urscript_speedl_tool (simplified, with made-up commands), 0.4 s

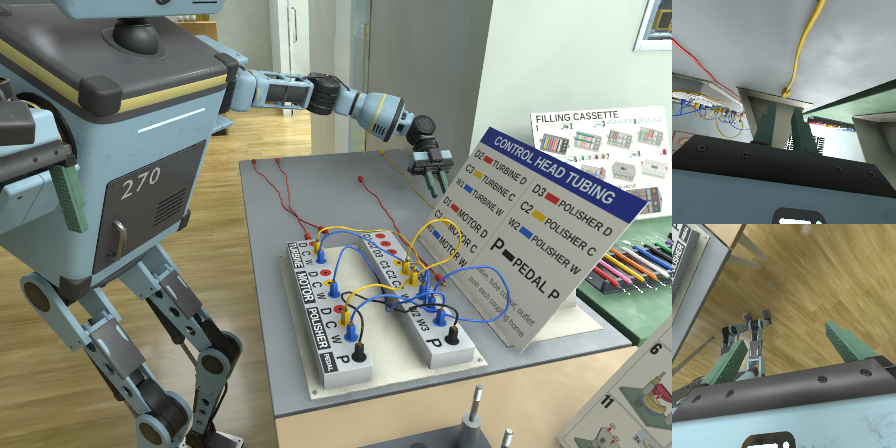R -299 214 353, 0 100 0, -37 0 -93, 110. L 284 465 1065, 17 58 -80, 98 1 22, 23. Base. Camera 525, 0 47 88, 100 -1 0

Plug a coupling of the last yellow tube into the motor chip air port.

right: speedl(in_tool([0.000, 0.000, 0.000, 0.00, 0.00, 0.00]), a=5)
right: rq_move(0)
left: speedl(in_tool([-0.001, 0.004, 0.018, 0.00, 0.00, -0.01]), a=5)
left: rq_move(203)
set_base([0.000, 0.000, 0.000])
